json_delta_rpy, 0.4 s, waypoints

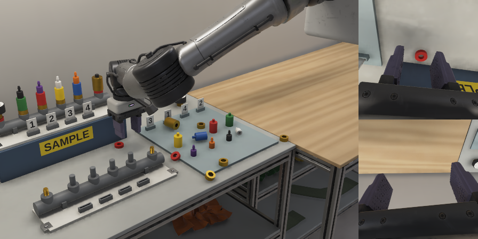R 380 -203 1057, 0 0 -100, 0 100 0, 94. L 478 386 826, -1 0 -100, 17 99 0, 44. Base. Camera -408 1152 1428, 60 -67 -44, -75 -66 -1

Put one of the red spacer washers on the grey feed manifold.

{"right": {"position": {"x": -0.1, "y": 0.2, "z": -0.1}}, "left": {"position": {"x": 27.9, "y": 7.7, "z": -27.4}, "rotation": {"roll": -4.1, "pitch": -23.6, "yaw": 0.9}}, "base": {"forward": 0.0, "left": -0.1, "turn_left": 0.0}}
